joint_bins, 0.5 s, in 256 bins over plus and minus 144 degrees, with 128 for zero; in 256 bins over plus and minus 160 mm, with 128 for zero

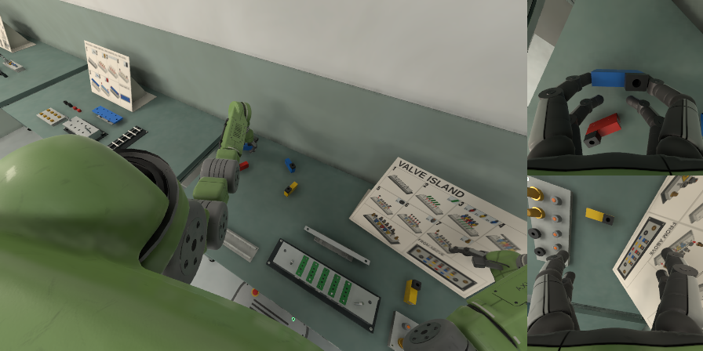R joints 30 -16 86 45 117 152 68, 444 -405 171, 0 0 -100, 95 31 0, 126, tips 18 -74 147, 18 74 147, -18 74 147, -18 -74 147. L joints 26 29 31 34 148 100 -113, 617 460 46, 15 9 -98, 56 -83 1, 66, tips 18 44 147, 18 -38 147, -18 -25 146, -18 26 145. Torso joints 780. Base. Camera 97 39 765, 49 29 -82, 52 -86 0

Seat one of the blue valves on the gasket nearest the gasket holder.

128 128 128 128 128 128 128 255 128 128 128 128 128 128 128 128 128 128 128 128 122 105 146 143 117 145 133 103 128 130 128 128 127 129 128 126 128 128 130 128 128 128 128 128
